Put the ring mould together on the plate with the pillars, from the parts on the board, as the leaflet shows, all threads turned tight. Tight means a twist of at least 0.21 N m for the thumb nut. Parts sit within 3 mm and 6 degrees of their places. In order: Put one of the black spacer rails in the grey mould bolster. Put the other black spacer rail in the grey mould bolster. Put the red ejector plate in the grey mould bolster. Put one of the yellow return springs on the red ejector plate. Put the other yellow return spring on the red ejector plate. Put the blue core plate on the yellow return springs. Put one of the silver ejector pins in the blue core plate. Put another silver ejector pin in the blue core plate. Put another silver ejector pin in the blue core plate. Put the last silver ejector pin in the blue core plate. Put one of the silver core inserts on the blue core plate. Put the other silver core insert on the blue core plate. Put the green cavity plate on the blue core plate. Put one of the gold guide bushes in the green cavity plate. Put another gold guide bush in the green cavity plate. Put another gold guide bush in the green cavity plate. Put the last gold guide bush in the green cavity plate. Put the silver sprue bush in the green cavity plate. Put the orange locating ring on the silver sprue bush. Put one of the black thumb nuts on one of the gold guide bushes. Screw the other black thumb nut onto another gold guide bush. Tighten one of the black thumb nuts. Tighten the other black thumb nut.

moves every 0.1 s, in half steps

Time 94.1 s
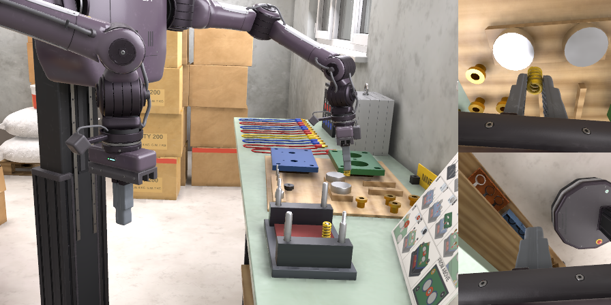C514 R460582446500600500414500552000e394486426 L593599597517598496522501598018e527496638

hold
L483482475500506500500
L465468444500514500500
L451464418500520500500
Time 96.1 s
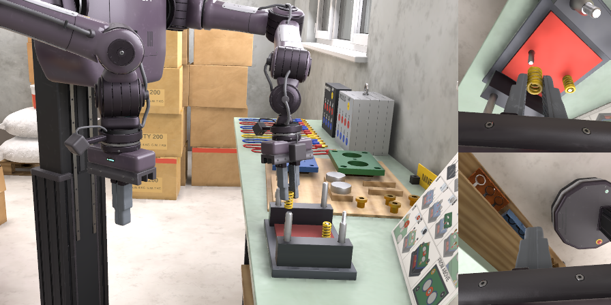C514 R460582445500600500414500552000e394486426 L538592505509598485584500554018e538498586

L491526489499504499500
L497514500
hold
hold
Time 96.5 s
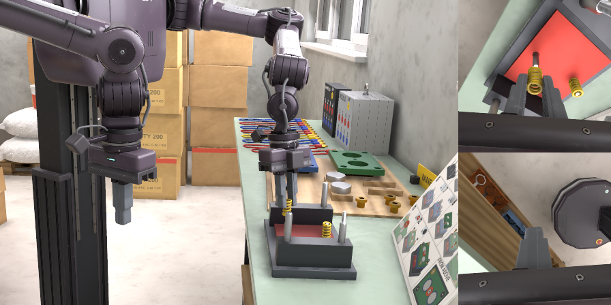C514 R460582445500600500414500552000e394485426 L537594504509598485584500554018e538500584

hold
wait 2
L501500504
L501500507
hold
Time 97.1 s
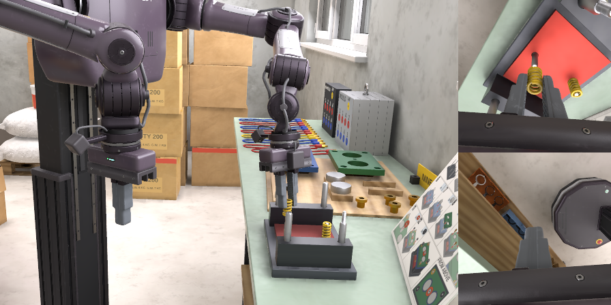C514 R460582445500600500414500552000e394486426 L538595504509598485584500554018e538500584

hold
hold
L499510501
L500522500
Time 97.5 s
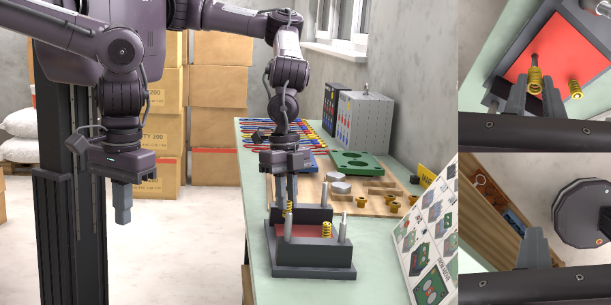C514 R460582445501600500414500552000e394486426 L538596504509598485584500554018e538500584

L500526500
L499524501497500500500
L499530504
L499536504e496514490
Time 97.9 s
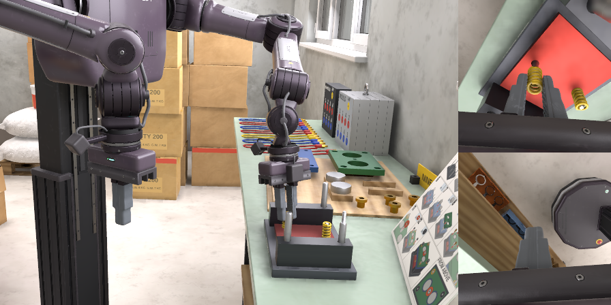C514 R460582445500600500414500552000e394486426 L538602504509598484584501554018e537504583

L499532501
L500522503
L499510501
hold
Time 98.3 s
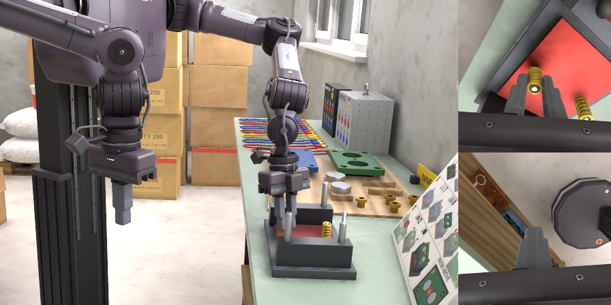C514 R460582445501600500414500552000e394486426 L538607504509598484584501554018e536506582

L499500504
hold
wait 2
L500500503500500500514
hold
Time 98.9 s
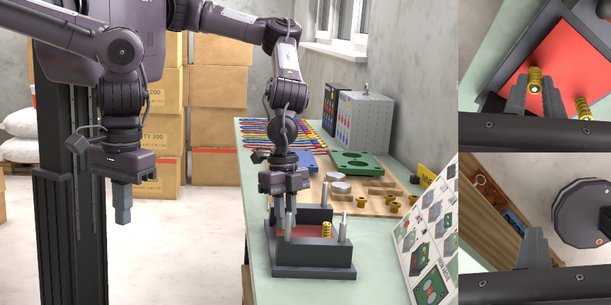C514 R460582445501600500414500552000e394486426 L538607504509598484584501554018e536506582

hold
hold
hold
hold
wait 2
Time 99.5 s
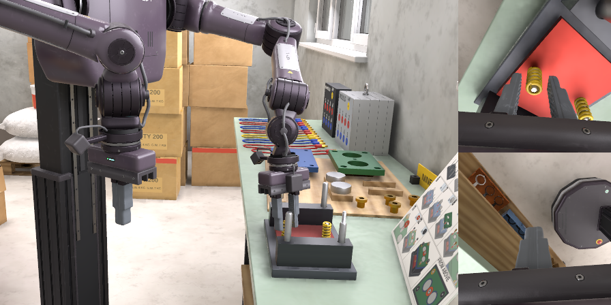C514 R460582445500600500414500552000e394486426 L538607504509598484584501554032e536506582

L497460503
L499420507500502500540
L503398525500510500540
L506398554503520500540e513440555
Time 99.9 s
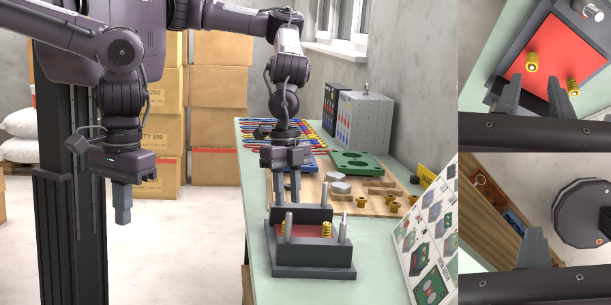C514 R460582445501600500414500552000e394486426 L538591507509598483587501549036e538499587

L511416589504532501540e509444588
L515444616504544501540e501456610
L517470631504550501540
L518484636504552501528
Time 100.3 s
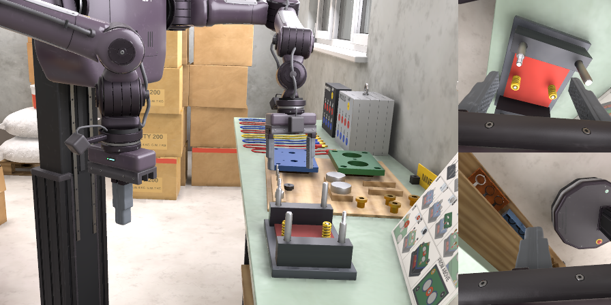C514 R460582446500600500414500552000e394486426 L542580532503599484598500518093e538489610

L517496637504552501500
L516506636506552500500
L517510634506552500500e454496590
L517514634506552500500e450498585
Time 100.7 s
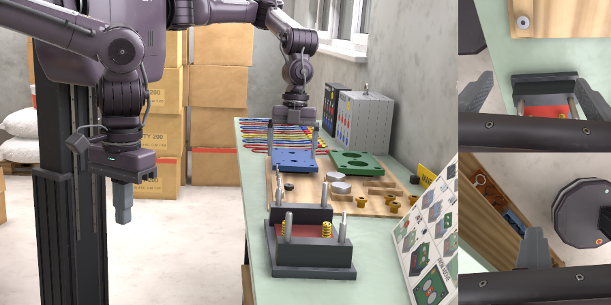C514 R460582446500600500414500552000e394486426 L545581558498599487599500484100e529488635

L518518633504552499500e447506577
L517520634506554497500e444506568
L517522634506552497500
L518524633506552497500
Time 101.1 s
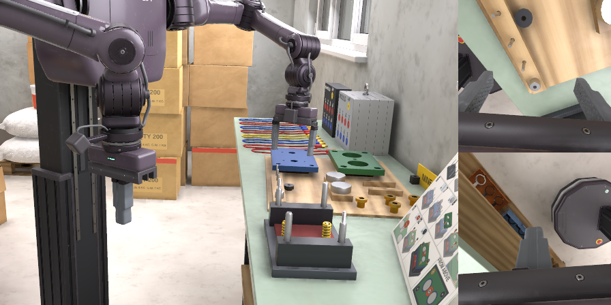C514 R460582446500600500414500552000e394485426 L550585587495600492585500447100e516490651

L520528631504552496500
L518528630504552496500
L518530630504552496500
L518530630501552496500
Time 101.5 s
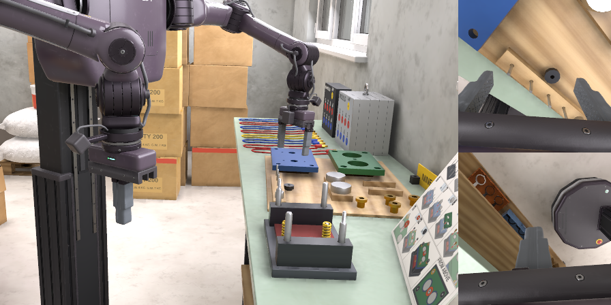C514 R460582446500600500414500552000e394485426 L554592616495600496558500419100e505492660

L518532630501552496500
L518532627503552494500
L518532624503550494500
L518532619501548496500
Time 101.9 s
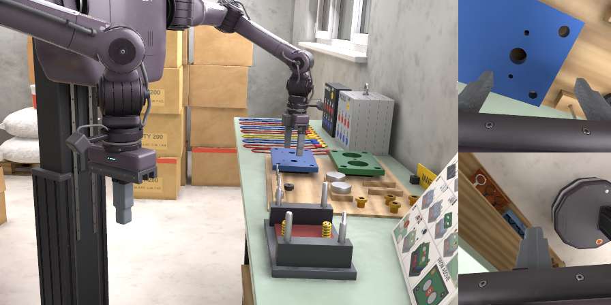C514 R460582446500600500414500552000e394485426 L560600648497600499519499402100e499492663

L515528602501542496500
L511522583501534496500
L506516559501524496500
L505510538500516497500
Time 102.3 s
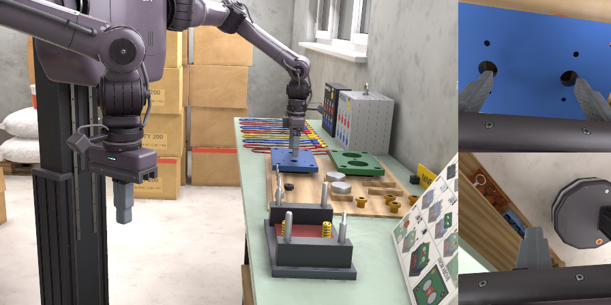C514 R460582446500600500414500552000e394485426 L562605663499600499498499400100e501492662

L500504517501508499500
hold
hold
L497496500500500500500
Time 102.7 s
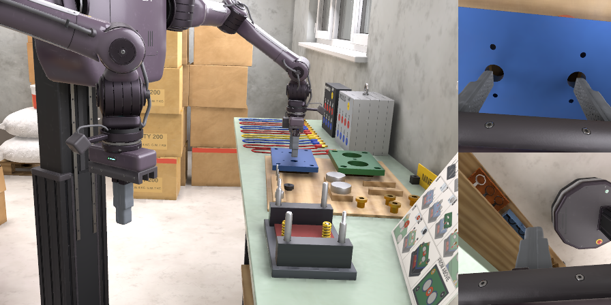C514 R460582446500600500414500552000e394485426 L562606665500600500494500400100e502492662

hold
L499498499
hold
L499502499
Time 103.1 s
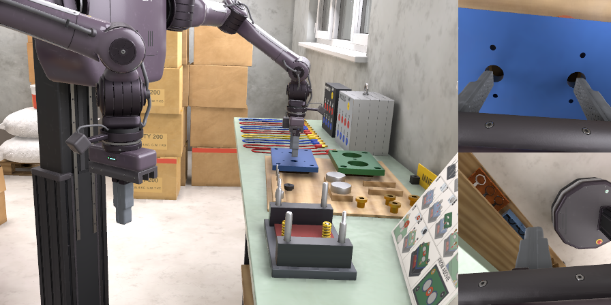C514 R460582446500600500414500552000e394485426 L563606665500600500494500400100e502492661

L497508497
L497510497
L497508497
L499508499
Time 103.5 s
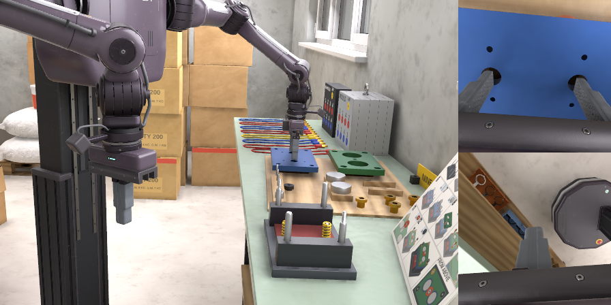C514 R460582446500600500414500552000e394485426 L563608665500600500494500400100e503492661

L499508499
L496508499
L496508499
L497508500
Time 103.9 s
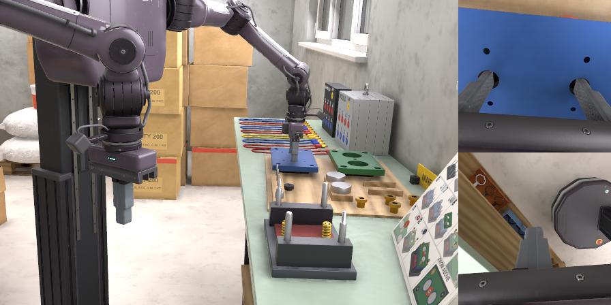C514 R460582446500600500414500552000e394485426 L562611665500600500494500400100e505493660

L499508499
L499508499
L497508500
L497504500
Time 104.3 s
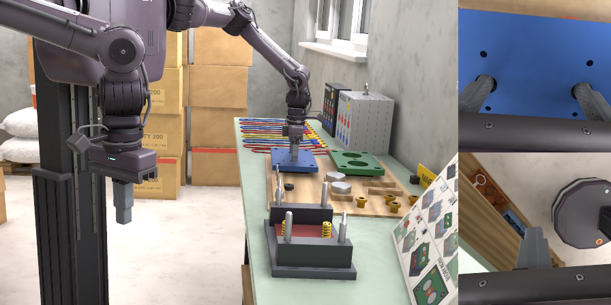C514 R460582446500600500414500552000e394485426 L563613665499600500494500400100e506493659

L497500500
hold
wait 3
L496498496
hold
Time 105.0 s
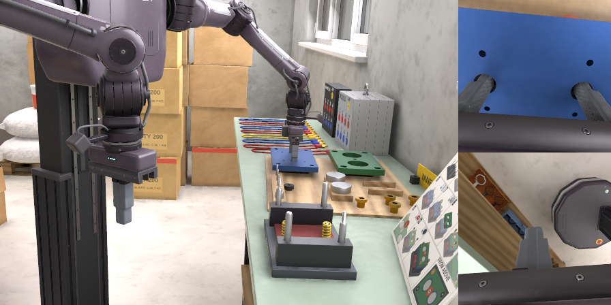C514 R460582446500600500414500552000e394485426 L562613665500600500494500400100e506493659

L497496497
hold
hold
L497498500500502500485
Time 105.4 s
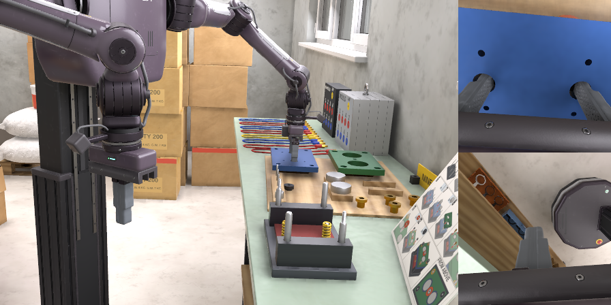C514 R460582446500600500414500552000e394485426 L562613664500600500494500400100e506493659

L499498501
hold
L497498500
hold
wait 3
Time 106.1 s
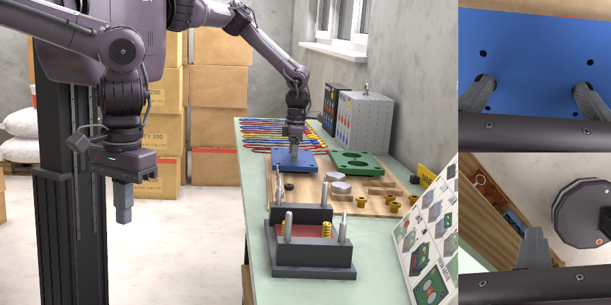C514 R460582446500600500414500552000e394485426 L562613665499600500493500400094e506493659

L499464499
L497432494
L497416472500498497500
L491414444
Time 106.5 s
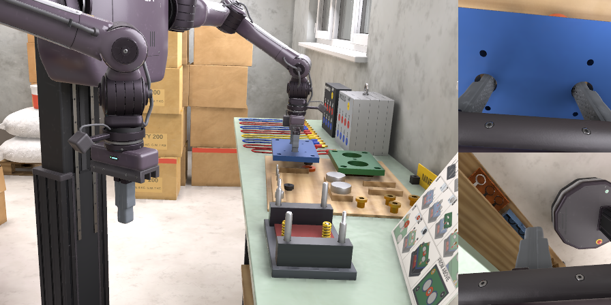C514 R460582446500600500414500552000e394486426 L562602661499600500494500400094e500491663

L491428415
L492446397
L492462388
L493466390499500499500
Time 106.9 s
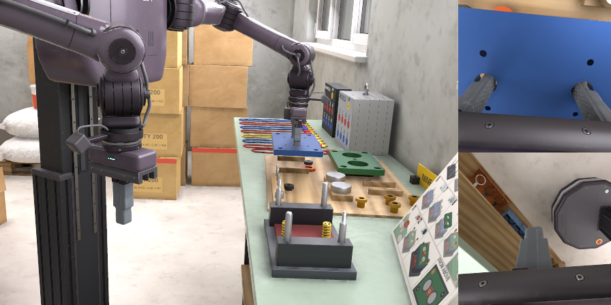C514 R460582446500600500414500552000e394486426 L560594643500600500494500400094e498491664

L490468393
L488468393497500500500
L488468390497500500500
L488470390500500500500
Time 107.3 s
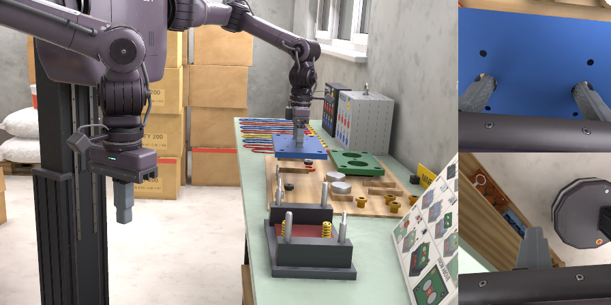C514 R460582446500600500414500552000e394486426 L558589616500600500496500400094e504491660

L489472388500500500500
L488474390e559500457
Re506496500 L489474391499500499500e559494448
L489472391e562496443
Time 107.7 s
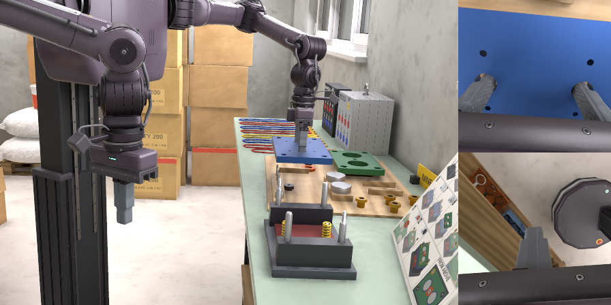C514 R460582446500600500414500552000e394485426 L557586595499600500497500400094e516491651

L488474393e563496436
L486474391e563496427
L488476390500500500500e557496419
L488476390e554498413
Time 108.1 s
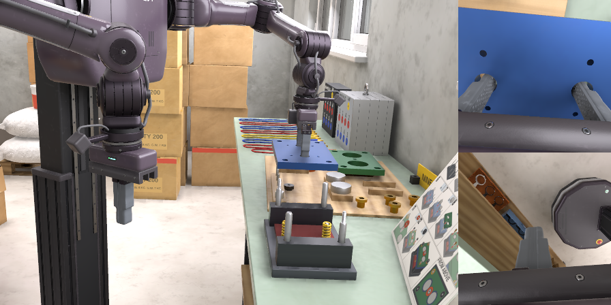C514 R460582446500600500414500552000e393486426 L554583568499600500497500400094e528491636

L488478393499500499500e546492413
Re508498500 L486478391e540480402
Re506498500 L486480391497500500500e536468392
Re506498500 L489478391e526470391
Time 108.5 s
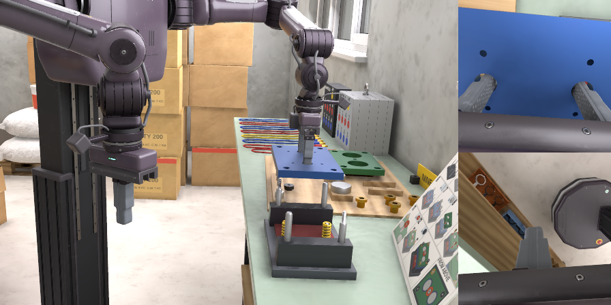C514 R460582446500600500414500552000e393485426 L552581547499600500498500400094e537487615

L490480393499500499500e516472384
L489482394e507480384
L490480393499500499500e500494391
L488484395e493504395
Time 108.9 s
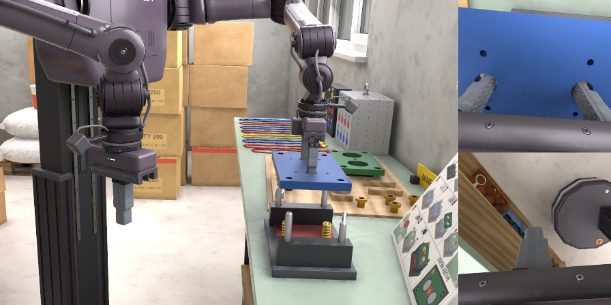C514 R460582445500600500414500552000e393485426 L550580520499600500499500400094e539484592

L488490407e486504403
L491492421499500499500e481506411
L494496446e484506437
Re510492498 L495498468e488510458
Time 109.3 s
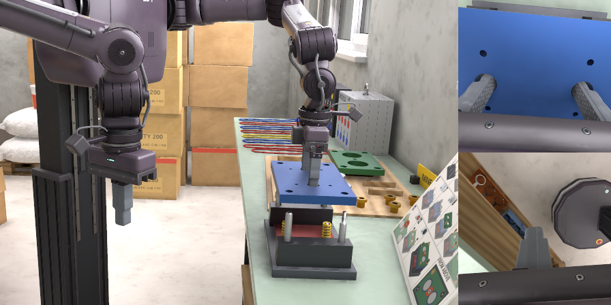C514 R460582445501600500414500552000e393485426 L548581504500600500499500400094e536485574

Re511494500 L498496490e493508476
Le497498492
Re507504499
hold
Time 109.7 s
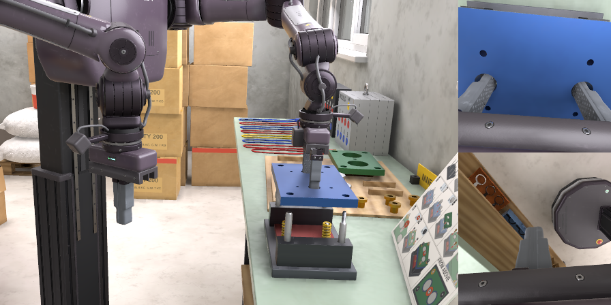C514 R460582446500600500414500552000e394485426 L549582503500600499499499400094e535486572

hold
hold
hold
hold
L499488507
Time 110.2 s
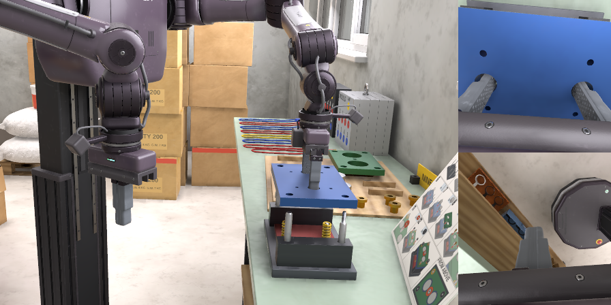C514 R460582445500600500414500552000e393485426 L549582503500600500499500400094e535486572

L499488507
hold
hold
L499500504
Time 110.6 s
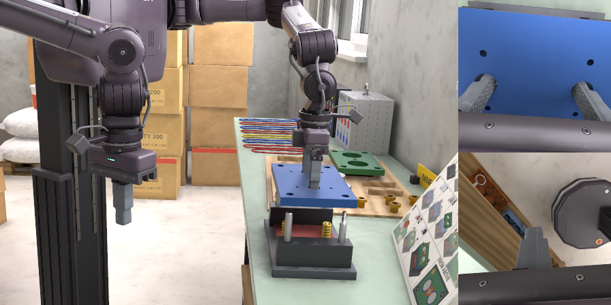C514 R460582445500600500414500552000e393485426 L549582504500600500499500400094e535486573

L499514504
L497518506
L499514504
L499512504
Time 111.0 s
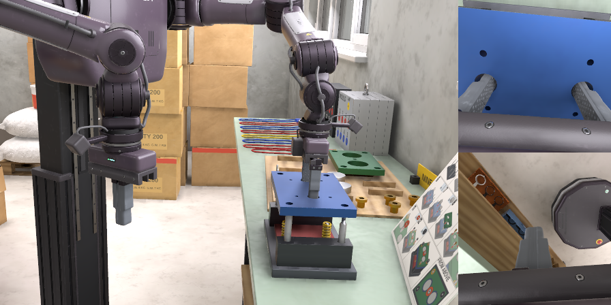C514 R460582445500600500414500552000e393485426 L549588504500600500499500400094e535489572

L496512504
L497512503500500500500
L497514503
L497524503
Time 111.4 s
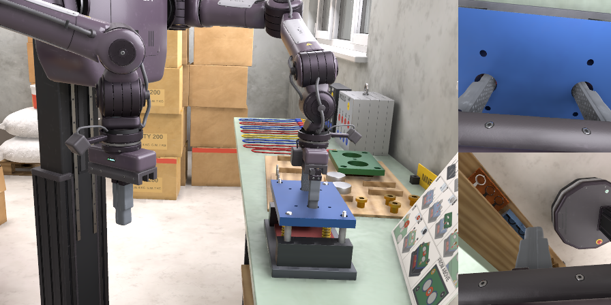C514 R460582445500600500414500552000e393485426 L549593504499600500499500400094e535492571

L497534506
L497530506
L497516503
L497502503
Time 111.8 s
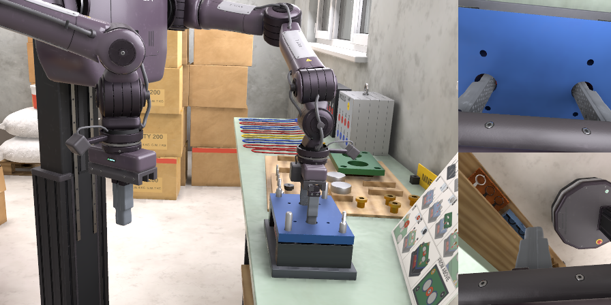C514 R460582445500600500414500552000e393485426 L549601504499600500499500400094e534497569

hold
hold
hold
L497498503500500500510
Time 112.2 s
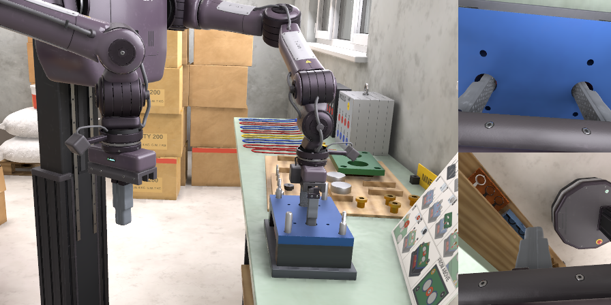C514 R460582445500600500414500552000e393485426 L549602504500600500499500400094e534498569

L497498503500500500506
hold
hold
hold
